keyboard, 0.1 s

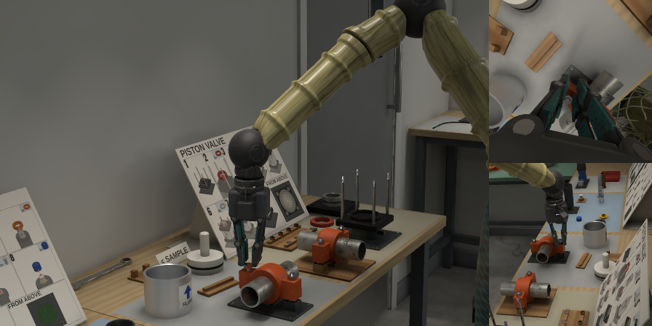R 0 584 1605, -1 100 0, 98 1 -22, 16. Camera 683, 0 23 97, 100 2 0

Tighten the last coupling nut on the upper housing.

> d2 s1 e5 x16
